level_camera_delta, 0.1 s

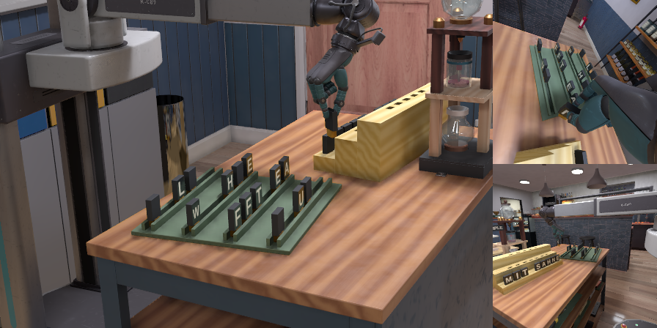R 165 492 1736, 12 99 -5, -92 9 -38, 0, tips 15 40 121, 16 62 122, 7 32 71, -8 29 64, -17 31 57. Camera 664, -2 33 94, 100 5 0

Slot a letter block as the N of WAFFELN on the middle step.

R514500524499453501500t502515494i502486496m500500500r500500499l500500501
